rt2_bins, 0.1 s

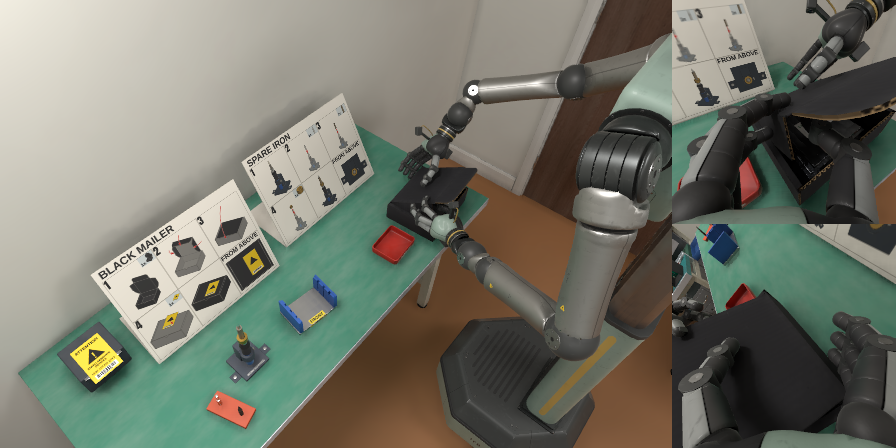R 579 -4 96, 7 79 -60, 79 -41 -46, 104, tips 0 -61 145, 23 60 146, 0 61 147, -23 60 146. L 468 94 122, 87 -45 -19, -48 -86 -18, 55, tips 0 28 145, 23 -2 144, 0 -45 147, -23 -19 145. Base. Camera 33 997 1232, 41 -47 -78, -75 -66 0

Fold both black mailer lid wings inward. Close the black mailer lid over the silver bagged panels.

0 128 128 128 128 128 128 45 128 128 128 128 128 128 128 128 128 128 128 128 123 133 132 126 126 123 145 128 128 128 128 125 129 128 128 128 128 128 128 128 128 128
